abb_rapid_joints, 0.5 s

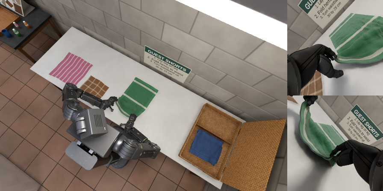R joints 19 34 -89 104 -32 -59 89, 331 -48 67, 20 6 -98, 94 28 21, 0, tips 12 44 100, 22 48 106, 3 42 103, -10 41 102, -23 43 92. L joints 35 52 -95 118 -8 -66 97, 350 170 108, 0 0 -100, -100 0 0, 43, tips 12 -11 105, 17 -67 105, 3 -67 105, -10 -68 102, -24 -69 92. Torso joints 934. Base. Camera 94 -281 1583, 30 16 -94, 54 -84 3
T_ROB_R: MoveAbsJ [19.1,34.4,-88.8,103.9,-32.1,-59.4,89.0], vmax, fine, tool0;
T_ROB_R: g_MoveTo 0.0;
T_ROB_R: Set_thumb [12.2,43.7,100.4];
T_ROB_R: Set_index [22.5,48.0,105.6];
T_ROB_R: Set_middle [3.2,42.1,102.8];
T_ROB_R: Set_ring [-10.2,41.3,102.1];
T_ROB_R: Set_little [-23.1,43.0,91.9];
T_ROB_L: MoveAbsJ [34.5,52.2,-95.1,117.6,-7.6,-65.9,96.5], vmax, fine, tool0;
T_ROB_L: g_MoveTo 43.3;
T_ROB_L: Set_thumb [12.4,-11.4,104.5];
T_ROB_L: Set_index [17.4,-67.3,105.1];
T_ROB_L: Set_middle [3.0,-67.4,105.0];
T_ROB_L: Set_ring [-10.3,-67.9,102.0];
T_ROB_L: Set_little [-23.6,-69.0,91.8];
Set_torso [934.2];
Set_base [0.0,0.0,0.0];

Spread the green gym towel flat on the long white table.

T_ROB_R: MoveAbsJ [18.7,40.1,-90.9,105.0,-37.0,-51.2,90.1], vmax, fine, tool0;
T_ROB_R: Set_thumb [16.9,64.4,87.5];
T_ROB_R: Set_index [17.0,30.4,97.2];
T_ROB_R: Set_middle [3.7,38.1,100.8];
T_ROB_R: Set_ring [-10.2,41.1,102.1];
T_ROB_R: Set_little [-23.0,43.0,91.9];
T_ROB_L: MoveAbsJ [28.8,51.0,-98.7,114.9,-15.1,-65.7,102.1], vmax, fine, tool0;
T_ROB_L: Set_thumb [12.5,-11.4,104.5];
T_ROB_L: Set_index [17.3,-67.2,106.1];
T_ROB_L: Set_middle [2.9,-67.7,105.1];
T_ROB_L: Set_ring [-10.3,-68.1,102.1];
T_ROB_L: Set_little [-23.5,-69.2,91.7];
